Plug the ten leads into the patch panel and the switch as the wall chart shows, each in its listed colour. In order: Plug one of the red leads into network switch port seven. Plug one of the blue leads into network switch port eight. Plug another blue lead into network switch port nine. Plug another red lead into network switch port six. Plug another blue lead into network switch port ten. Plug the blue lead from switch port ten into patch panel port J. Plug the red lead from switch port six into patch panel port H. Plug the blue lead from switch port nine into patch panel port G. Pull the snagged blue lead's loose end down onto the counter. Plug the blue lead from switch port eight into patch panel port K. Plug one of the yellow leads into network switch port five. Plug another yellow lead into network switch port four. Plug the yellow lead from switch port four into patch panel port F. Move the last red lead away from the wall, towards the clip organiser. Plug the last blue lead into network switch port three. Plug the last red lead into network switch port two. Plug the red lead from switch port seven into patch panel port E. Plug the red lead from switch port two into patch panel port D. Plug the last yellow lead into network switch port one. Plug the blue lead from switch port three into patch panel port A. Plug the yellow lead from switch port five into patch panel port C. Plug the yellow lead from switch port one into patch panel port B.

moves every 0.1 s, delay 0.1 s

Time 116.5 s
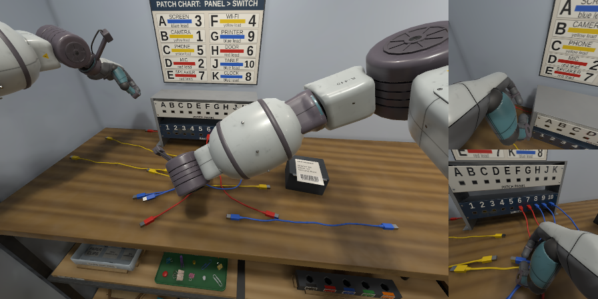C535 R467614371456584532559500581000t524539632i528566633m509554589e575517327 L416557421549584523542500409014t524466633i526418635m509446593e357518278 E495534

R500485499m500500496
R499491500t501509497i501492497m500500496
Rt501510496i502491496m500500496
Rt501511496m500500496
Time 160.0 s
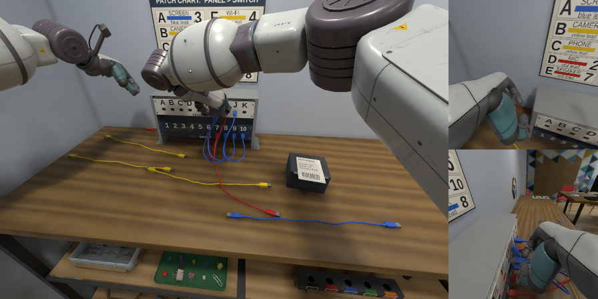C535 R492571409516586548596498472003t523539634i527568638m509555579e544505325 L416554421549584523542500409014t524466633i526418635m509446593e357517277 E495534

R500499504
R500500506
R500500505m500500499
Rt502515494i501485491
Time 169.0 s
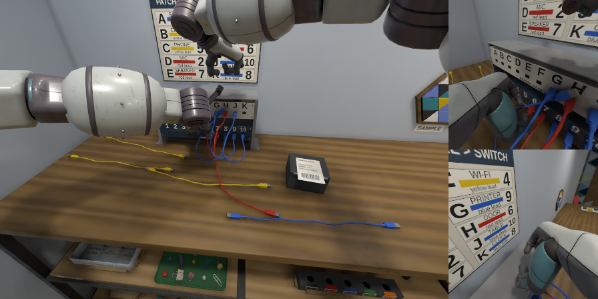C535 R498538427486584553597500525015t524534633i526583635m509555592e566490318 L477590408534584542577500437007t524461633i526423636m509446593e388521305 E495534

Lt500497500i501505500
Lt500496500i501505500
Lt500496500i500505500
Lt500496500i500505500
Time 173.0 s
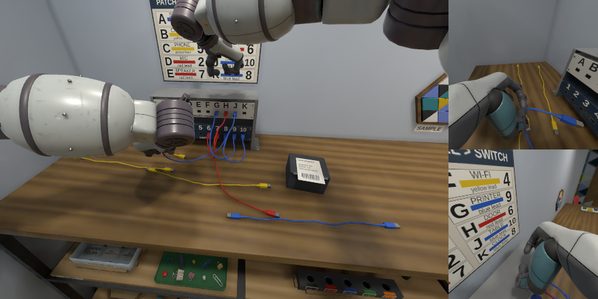C535 R498538427486584553597499525015t524534633i526583635m509555592e566490319 L445591375503584554600500495000t525452633i533438636m509444579e374521296 E495534

R500500500 L509507489496481501500e535479519
L509507489496480500500e537475517
L508506489496480500500e539472515
L508506489496480500500e538474513
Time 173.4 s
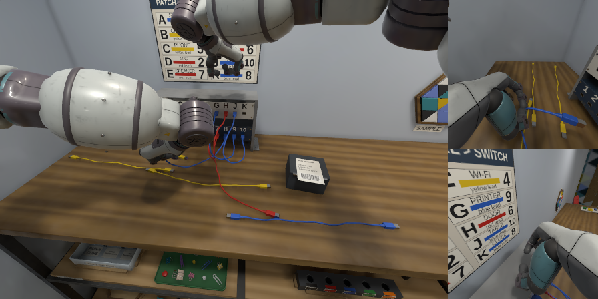C535 R498539428486584553597500525015t524534633i526583635m509555592e566490318 L448594370489586550598500520000t525452633i533438636m509444579e387514302 E495534

L508506489496480500500e537476511
L507507490496480499500e531486510
L507506490496480499500e525494509
L507507490496480499500e525493508
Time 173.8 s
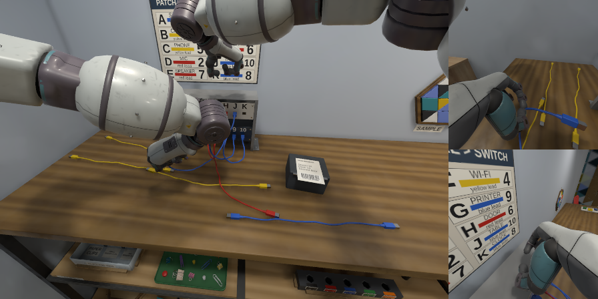C535 R498539428486584553597500525015t524534633i526583635m509555592e565490319 L450596366477588542589501546000t525452633i533438636m509444579e400505307 E495534

L507506490497480499500e521496507
L507505490497480499500e514505507
L507507489497480498500e507513507
L507509491496480497500e507513507
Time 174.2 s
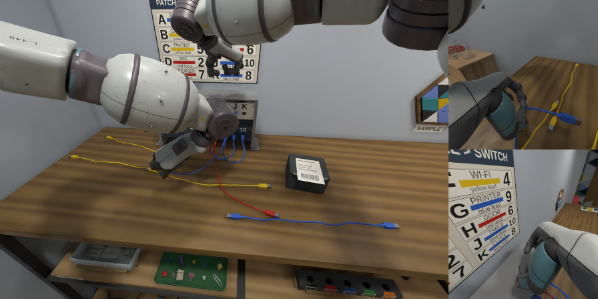C535 R498539428486584553597500525015t524534633i526583635m509555592e565490319 L452598361468589531572502569000t525452633i533438636m509444579e408505310 E495534

L508512492496481496500e505516507
L510514493495481496500
L512518493495482494500
L512520495494482493500
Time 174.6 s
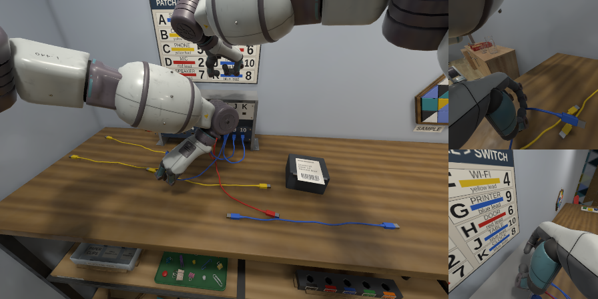C535 R498539428486584553597500525015t524534633i526583635m509555592e566490319 L456603357465592518551503586000t525452633i533438636m509444579e411511313 E495534

L512522495494483492500
L512521495495484491500
L510517495497487492500
L507513497498490494500
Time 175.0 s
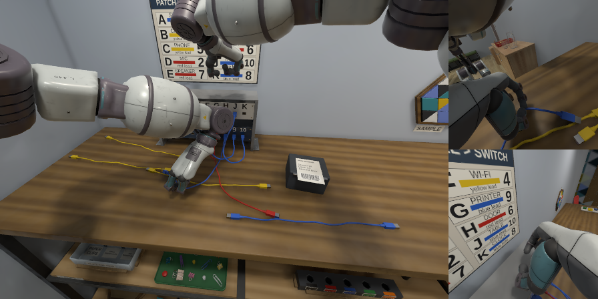C535 R498539428486584553597500525015t524534633i526583635m509555592e566490318 L462612354472596503529506595000t525451633i533438636m509444579e410521315 E495534

L504507498499494497500
hold
hold
hold
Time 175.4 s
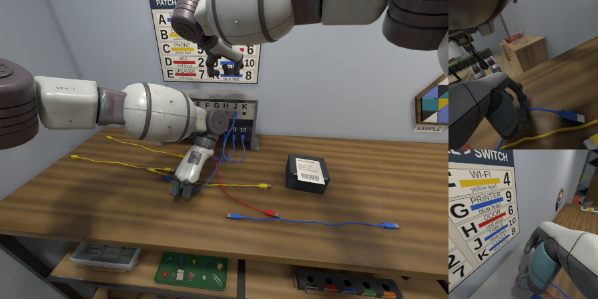C535 R498539428486584553597500525015t524534633i526583635m509555592e566490319 L464616353476597499520506598000t525451633i533438636m509444579e409525315 E495534

Lt501491496i497508494
Lt500498497i496502496m500501504
Lt501508500i496489499m500502509
Lt503514501i498483499m499499509
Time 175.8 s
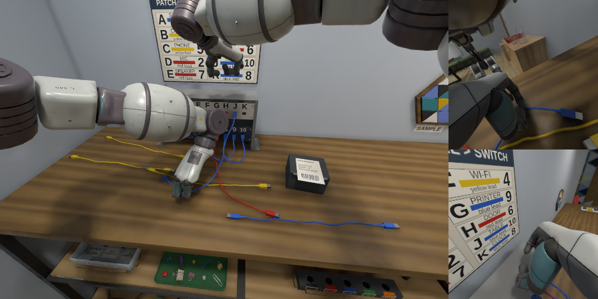C535 R498539428486584553597500525015t524534633i526583635m509555592e566490319 L464615353477597499520506598000t521452633i528435636m509444579e408524315 E495534

Lt503514501i498482500m499501509
Lt500508500i498489500m500500506
Li500497500m500501504
hold
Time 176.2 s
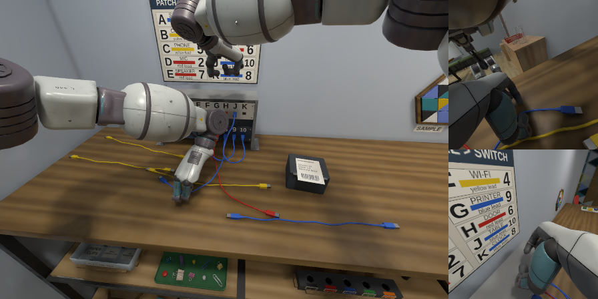C535 R498539428486584553597500525015t524534633i526583635m509555592e566490319 L464615353477597499520506598015t524466633i526417635m508446592e408524315 E495534

L500497500i500501500
L500490500
L499482500500501501500
L496478498502505504500
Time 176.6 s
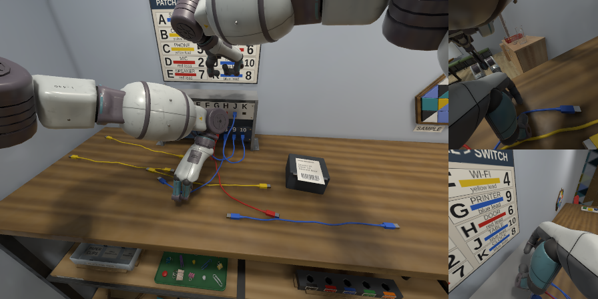C535 R498539428486584553597500525015t524534633i526583635m509555592e566490318 L464614353477597499520506598014t524466633i526417635m508446593e408524314 E495534

L493480495503508507500e504478497
L490484493505511509500
L489488493506512511500
L489490492506512512500
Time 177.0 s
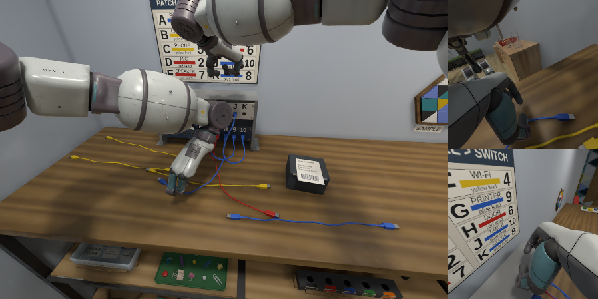C535 R498539428486584553597500525015t524534633i526583635m509555592e566490319 L461606352469595506530504595014t524466633i526418635m508446593e409516313 E495534

L489491493506512511500
L489492493506511510500
L490493494506510508500
L492495495505507506500
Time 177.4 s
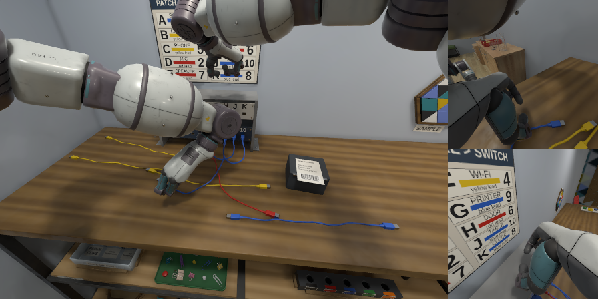C535 R498539428486584553597500525015t524534633i526583635m509555592e566490319 L456602349458588520545501589014t524466633i526418635m508446593e410509312 E495534

L495496497503505504500
hold
hold
L500500500500500501500
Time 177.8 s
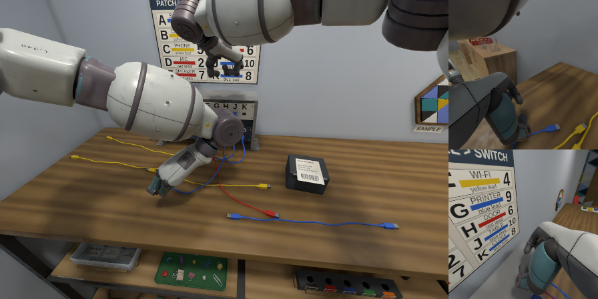C535 R498539428486584553597500525015t524534633i526583635m509555592e566490319 L453600348454584528552500585014t524466633i526418635m508446593e410506311 E495534

hold
hold
L499491500
L496481501500501500500
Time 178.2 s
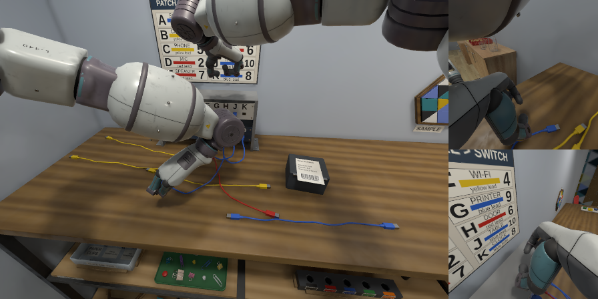C535 R498539428486584553597500525015t524534633i526583635m509555592e566490319 L453600348454584528552500585014t524466633i526418635m508446593e410506311 E495534

L485471503500507500500e485478486
L474468506500513500500e476474480
L465466508501517500500e467473474
L461466509501518500500e463476471
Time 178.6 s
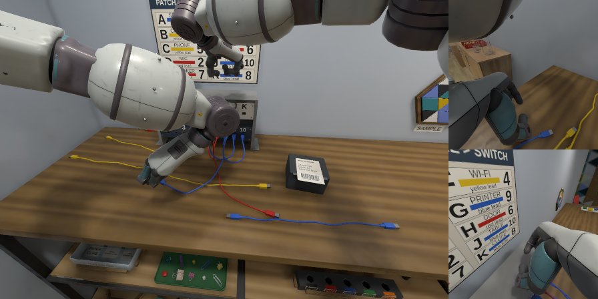C535 R498539428486584553597500525015t524534633i526583635m509555592e565490318 L448590350457584532560500580014t524466633i526418635m508446593e405498306 E495534

L459467509501519501500e461478468
L460467510500520501500e460480465
L460467510501520501500e459482462
R499501499 L460466510501520501500e458485459
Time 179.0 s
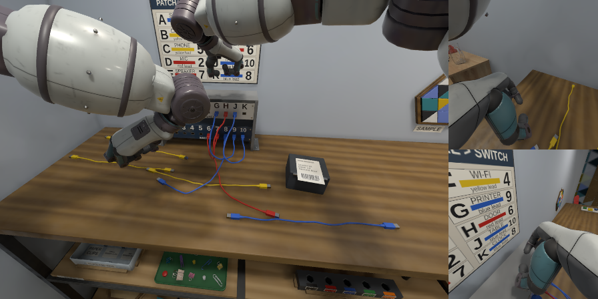C535 R498539428486584553597500525015t524534633i526583635m509555592e566490319 L432576354467584542579500562014t524466633i526418635m508446593e389489293 E495534

R495504494500499500500 L459466509501520501500e453498458
R489509487500497500500 L459466510501520501500e448512458
R481515479500495500500 L458467511501519500500e446524458
R475520473499494500500 L458467511502519500500e448530458
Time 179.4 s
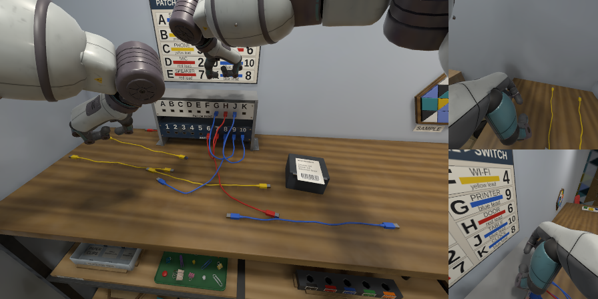C535 R496540425485584553596500527015t524534633i526583635m509555592e566490319 L416563358480585549593500537014t524466633i526418635m508446593e369488276 E495534

R472524468499493500500 L458467510502520501500e450538458
R470525466499493500500 L458466510502520501500e456537458
R469527464499492500500 L461469510502518501500e464535462
R468526465500492500500 L465471510502516501500e471532467
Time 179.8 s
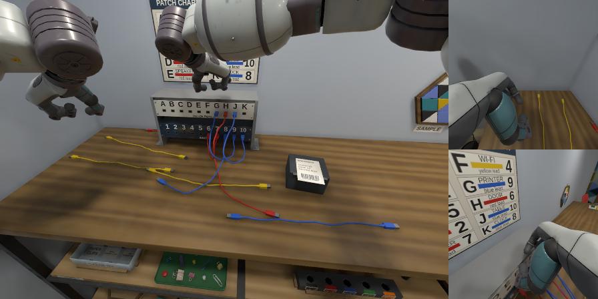C535 R485550413481584551593500536015t524534633i526583635m509555592e567490319 L400550362494585553599500511014t524466633i526418635m508446593e350501259 E495534

R469527465500492500500 L472478508502513500500e479529476
R469527465499492501500 L480484506502509500500e486522484
R469526464499492501500 L489492503501505500500e493513492
R469526464499492500500e490516508
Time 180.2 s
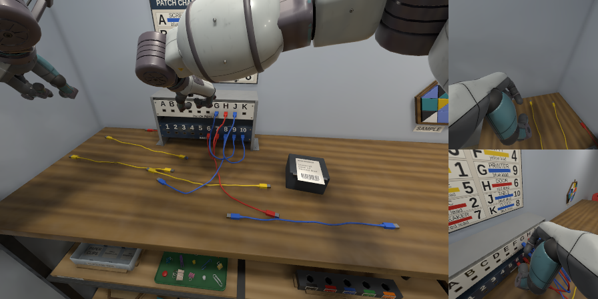C535 R471560398475583549589499546015t524534633i526583635m509555592e564492320 L389540366504584553600500492014t524466633i526418635m508446593e341512249 E495534

R469526465499492500500e490524511
R469527465499492500500e488522510
R469527465499492500500e483513506
R468526464500492500500
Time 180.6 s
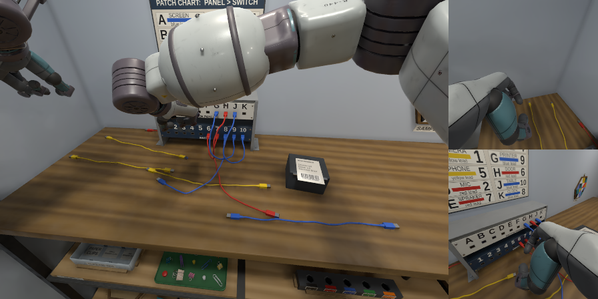C535 R458571383470584546583500556015t524534633i526583635m509555592e559499323 L388540366505584554600500491014t524466633i526418635m508446593e340513248 E495534

R468528464500492500500
R470530466500492500500
R474535471499493500500
R479541477499495501500
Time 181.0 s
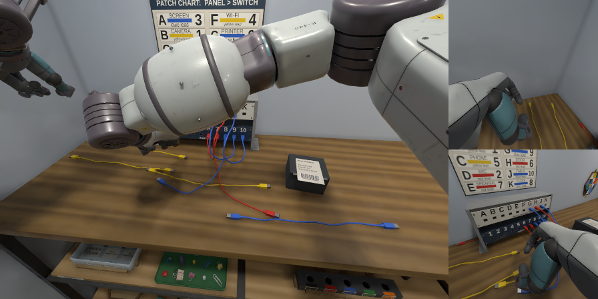C535 R445582369465584542576499565015t524534633i526583635m509555592e550504325 L388540366505584554600500491014t524466633i526418635m508446593e340513249 E495534

R488544486500497501500
R496543495
R500534500
R501525500
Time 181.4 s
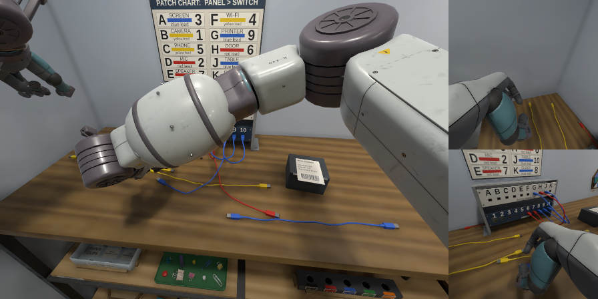C535 R440599362463584540573500568015t524534633i526583635m509555592e544513327 L388540366505584554600500491014t524466633i526418635m508446593e340513248 E495534

R500513499
hold
hold
R500500500
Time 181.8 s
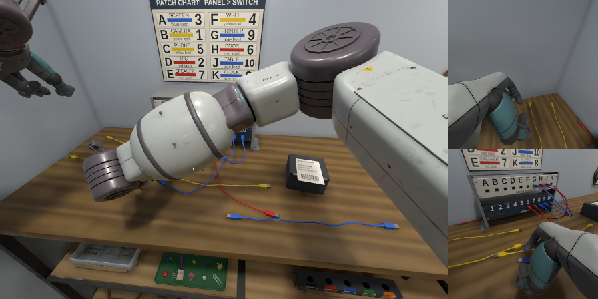C535 R440606362462584540573500568015t524534633i526583635m509555592e543518328 L388540366505584554600500491014t524466633i526418635m508446593e340513248 E495534

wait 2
R506506502e503499500
R512512505500499500500
R514517506
R513518505
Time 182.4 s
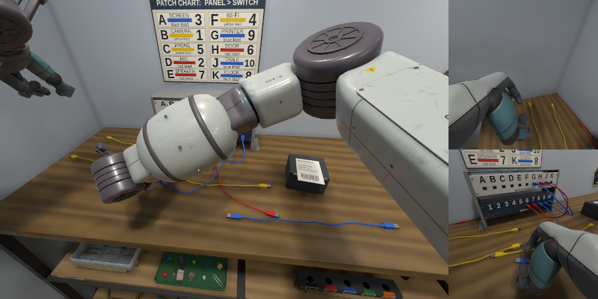C535 R442609364462584540573500569015t524534633i526583635m509555592e544518329 L388540366505584554600500491014t524466633i526418635m508446593e340513249 E495534

R508519503
R503516502
R500510500
hold
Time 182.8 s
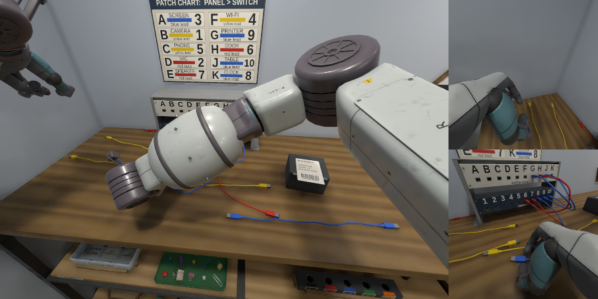C535 R445616365462584540572500569015t524534633i526583635m509555592e546522329 L388540366505584554600500491014t524466633i526418635m508446593e340513248 E495534

hold
Rt500500501i500499500
hold
hold
R500498500500499499500t499500501
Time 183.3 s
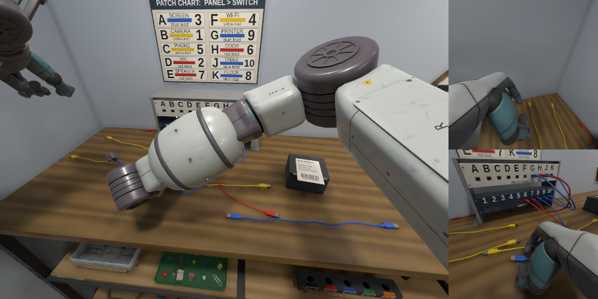C535 R445616365462583540572500569014t525534633i526582635m509555592e546522330 L388540366505584554600500491014t524466633i526418635m508446593e340513249 E495534

R500496500500498499500
R501496502500498500500
R502498503
R502503503t500500499
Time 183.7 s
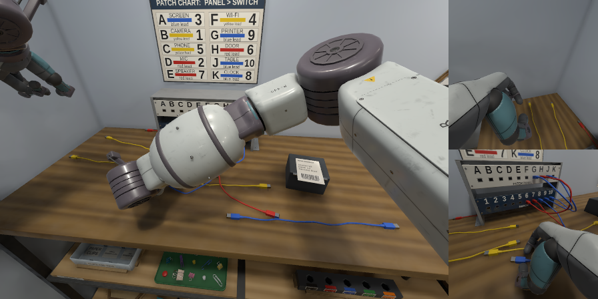C535 R445615365462584539571500570014t524534634i526582635m509555592e547521329 L388540366505584554600500491014t524466633i526418635m508446593e340513248 E495534

R501506502
R500506500
R500503500
Rt500499501
Ri500501500
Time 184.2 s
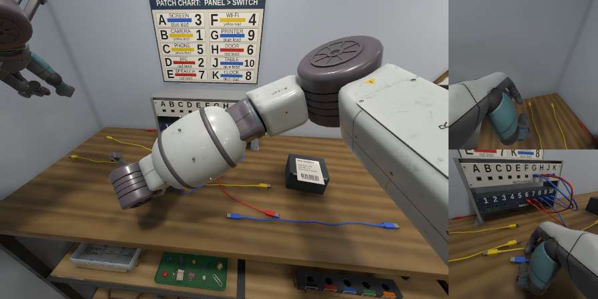C535 R446616366461584539571500571013t524535633i526582635m509555592e547522330 L388540366505584554600500491014t524466633i526418635m508446593e340513249 E495534

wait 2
Rt499503501i500496500
Rt499504500
Ri500495500
Ri501495500
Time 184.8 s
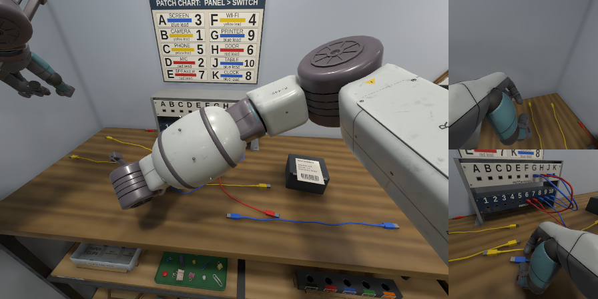C535 R446616366461584539571500571010t525537633i526579635m509555592e548522330 L388540366505584554600500491014t524466633i526418635m508446593e340513249 E495534

Ri501495500
Rt500502501i501495500
Ri500495500
Rt499503501i500495500
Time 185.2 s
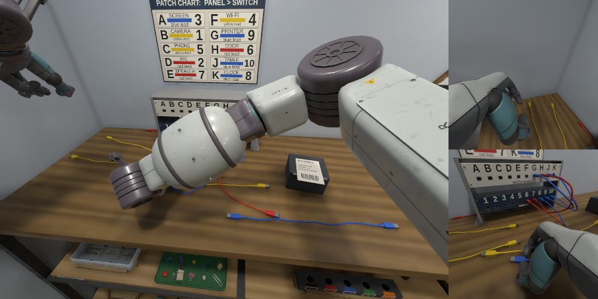C535 R446616366461584539571500571005t525539633i527574635m509555592e547522330 L388540366505584554600500491014t524466633i526418635m508446593e340513249 E495534

Rt499504500i500495500
Rt499502499i500498499
Rt500506498i501494497m500499497
Rt500510496i502490495m500499496
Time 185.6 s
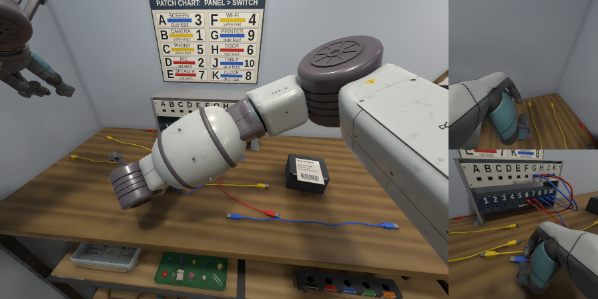C535 R446616366461584539571500571003t525540633i527571636m509555592e548522330 L388540366505584554600500491014t524466633i526418635m508446593e340513249 E495534

Rt500511496i502490495
Rm500500496
R500497500m500500496
R500488500i502490495m500500496
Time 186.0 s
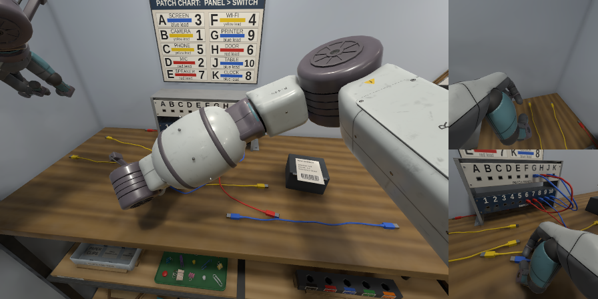C535 R446616366461584539571500570001t525541633i527570635m509554587e547522330 L388540366505584554600500491014t524466633i526418635m508446593e340513249 E495534

R500475500t501509497i502491496m500500496
R500462498t501506498i501494497m500500496
R499453494t500505498i500495498m500500496e506469493
R499449489e505465491
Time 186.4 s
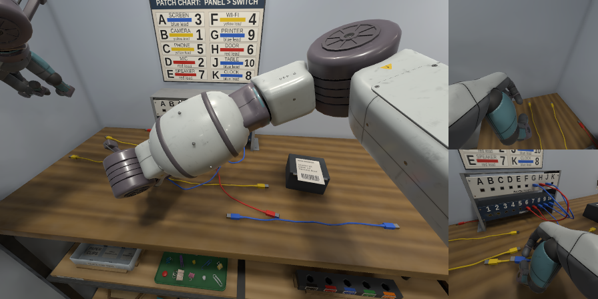C535 R446605365461584539571500570001t524541633i528570636m509554582e550517329 L388540366505584554600500491014t524466633i526418635m508446593e340513248 E495534

R499447487t500506498i501494497m500501498
R501447487499501500500t501507497i502493496
R509449492499504500500t501508497i502492496m500502499
R521454498499508499500t501509496i502491495m500501499
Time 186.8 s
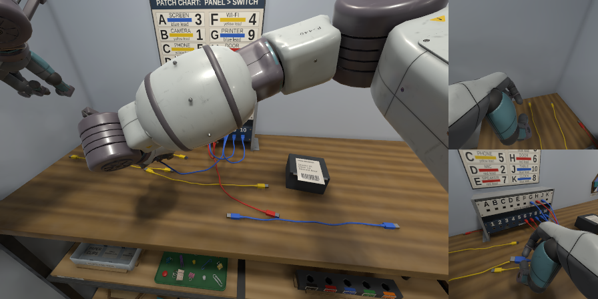C535 R446583360461584539572500570002t524541633i528570636m509555579e553503325 L388540366505584554600500491014t524466633i526418635m508446593e340513248 E495534

R533465507499512499500t501510496i501490495
R542478515499516499500e521488494
R548488517500518500500e523492495
R551491515500518500500e525494495
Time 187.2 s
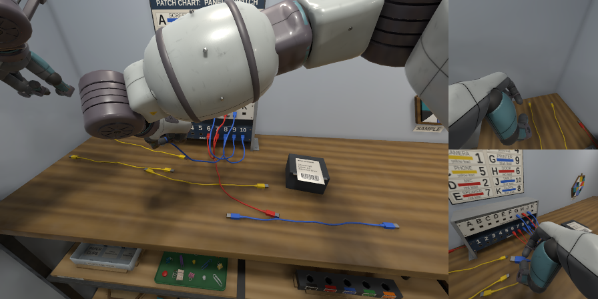C535 R460570363469584545583500556002t524541633i527570636m509556579e561495322 L388539366505584554600500491014t524466633i526418635m508446593e340513248 E495534

R553490510499518499500e527494494
R553489506499518499500
R553490507499519499500
R552491512499519499500
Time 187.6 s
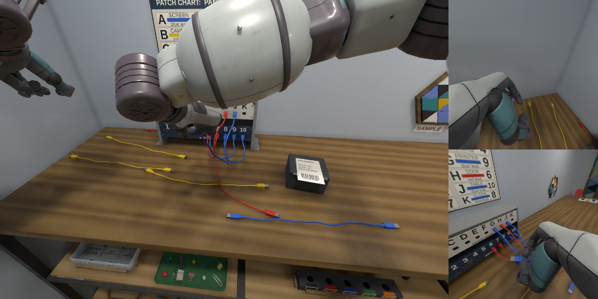C535 R482566367481584550594501534002t524541633i527570636m509556579e572493319 L388539366505584554600500491014t524466633i526418635m508446593e340513248 E495534

R549492520499519499500
R545492529500519499500e515499496
R542493535500519499500
R539494538500519499500
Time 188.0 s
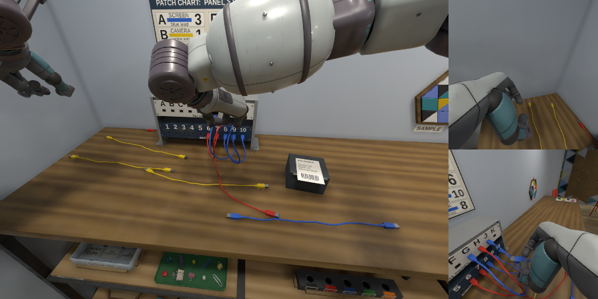C535 R501562376494585553600501509002t524541633i527570636m509556579e581493317 L388539366505584554600500491014t524466633i526418635m508446593e340513248 E495534

R535503537499517500500
R528515536500513500500
R520525536500508499500
R511526537
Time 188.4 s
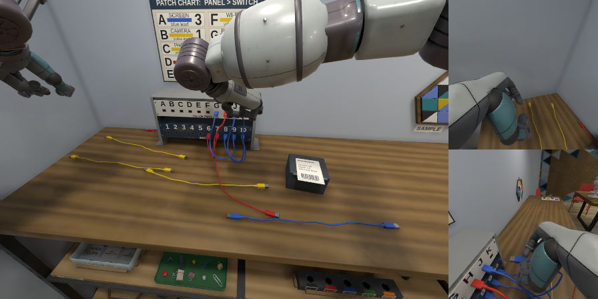C535 R515565391505586552599501488002t524541633i527570636m509556579e583497318 L388540366505584554600500491014t524466633i526418635m508446593e340513248 E495534

R505519535
R502512528
R501506517
R500503507
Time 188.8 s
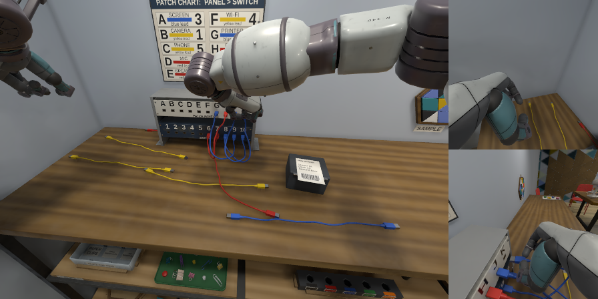C535 R518572404507586551599500486002t524541633i527570636m509556579e579503322 L388540366505584554600500491014t524466633i526418635m508446593e340513248 E495534

Rt501509496i502491495
R500500500501500500500t500506498i501494497
Rt500505498i501495497
hold
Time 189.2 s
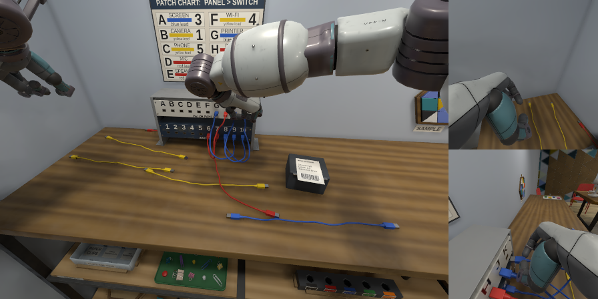C535 R518572405507585552599500486002t524541633i527570636m509556579e579504322 L388540366505584554600500491014t524466633i526418635m508446593e340513248 E495534

hold
R502499503502500499500
R504498505503499499500
R503499504502499499500
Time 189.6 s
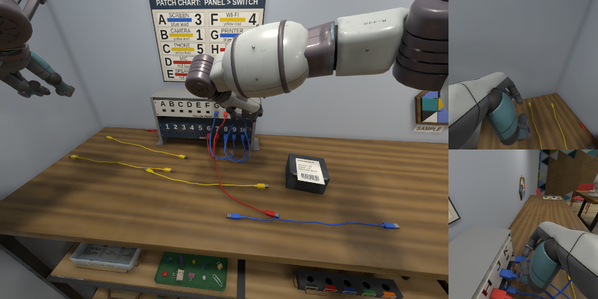C535 R518572405508584553599500486002t524541633i527571636m509556579e579504322 L388540366505584554600500491014t524466633i526418635m508446593e340513248 E495534

R501499501
hold
hold
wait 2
R501501501t500506498i501493497
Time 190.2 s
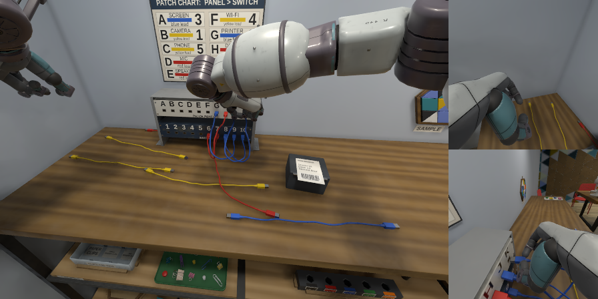C535 R519572406508584554599500487002t524541633i527571636m509556579e579504322 L388540366505584554600500491014t524466633i526418635m508446593e340513248 E495534

R501501503500501500500t501509496i502491495m500500501
R501501506t501510495i502489494
R500500507t501511495
Rm500500499
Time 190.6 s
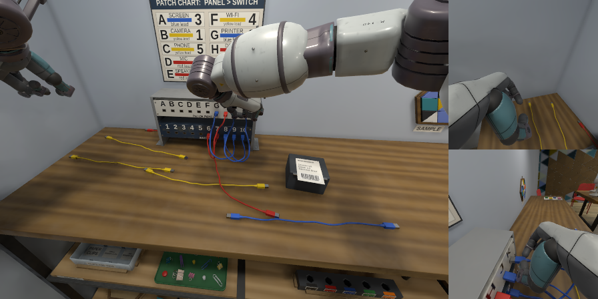C535 R519572407508584554599500486002t524541633i527570636m509556579e578504322 L388540366505584554600500491014t524466633i526418635m508446593e340513248 E495534

hold
Rt502513494i503487493
Rt502511495i502489494
Rt502513494i502487493
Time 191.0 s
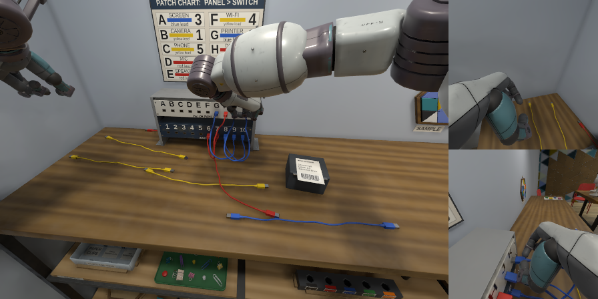C535 R519572408508584554599500486001t524541633i528570636m509556578e578504322 L388540366505584554600500491014t524466633i526418635m508446593e340513248 E495534

Rt502515493i502485492
Rt502512495i502489494
Rt502513494i503487493
R500501501
R500501504501501499500t502512495i502488494
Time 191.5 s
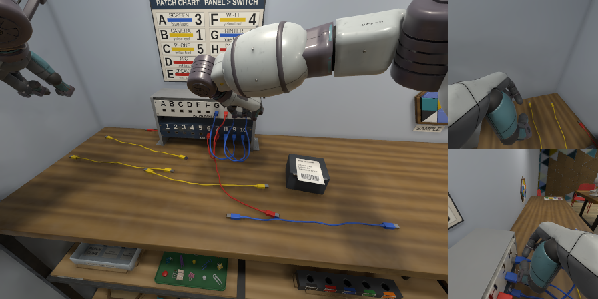C535 R519572408508584554599500486001t524541633i528570636m509556578e578504322 L388540366505584554600500491014t524466633i526418635m508446593e340513248 E495534

R500502506t502514493i501486492e494499501
Rt503516492i502484491e496498500
R501502504t504519491i504482489
Rt504521490i504480488
